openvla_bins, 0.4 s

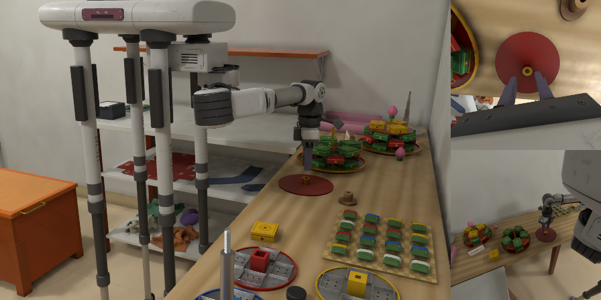R 250 43 1231, 0 95 31, -10 30 -95, 37. Base. Camera 479, 1 -95 -30

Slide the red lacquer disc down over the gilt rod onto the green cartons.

126 144 131 128 128 128 86 128 128 128
